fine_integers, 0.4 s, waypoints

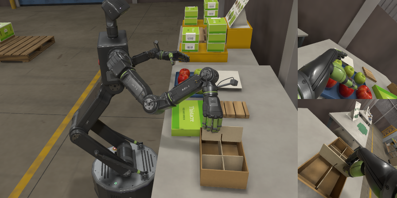R 418 -674 1003, -2 -4 -100, -10 -99 4, 0, tips 16 39 124, 22 53 125, 5 52 125, -13 49 121, -28 50 110. L 440 108 994, 31 -92 -22, -94 -28 -18, 96, tips 15 12 123, 21 -106 124, 4 -106 125, -13 -107 122, -28 -104 102. Base. Camera 77 -1564 1693, 7 86 -50, 99 -11 -5
41751,-67412,100336,30998,-1594,-235,0,1608,3928,12433,2169,5302,12541,482,5164,12487,-1271,4852,12100,-2773,5017,10956,44005,10795,99411,15524,-13457,14181,9600,1505,1198,12309,2112,-10565,12424,397,-10618,12530,-1256,-10691,12154,-2815,-10437,10222,0,0,0

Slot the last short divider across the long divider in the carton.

41694,-67440,98812,30996,-1580,-230,0,1668,5430,11909,2050,4170,12058,397,5035,12429,-1220,4615,11982,-2778,5011,10956,44002,10808,99410,15515,-13460,14197,9600,1504,1195,12310,2112,-10563,12425,397,-10616,12531,-1257,-10692,12153,-2815,-10436,10223,-13,-18,0
